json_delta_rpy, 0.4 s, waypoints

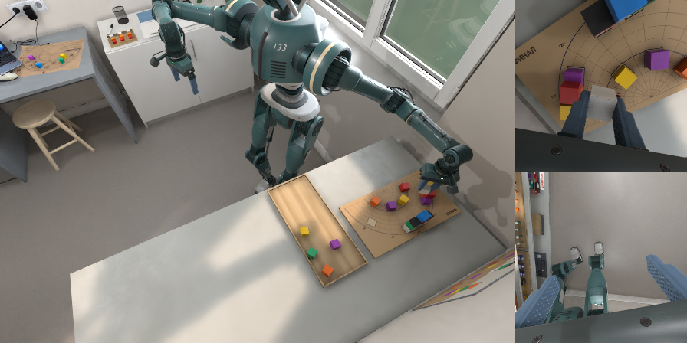R 348 -229 355, 0 0 -100, 0 -100 0, 110. L -43 688 126, 0 0 -100, 46 -89 0, 29. Base. Camera 763 606 1050, -37 -40 -83, -70 72 -3

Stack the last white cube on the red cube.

{"right": {"position": {"x": 0.2, "y": -0.1, "z": -0.2}}, "left": {"position": {"x": -54.2, "y": 19.0, "z": -20.4}, "rotation": {"roll": -0.1, "pitch": 0.3, "yaw": 7.1}, "grip": 0.19}}
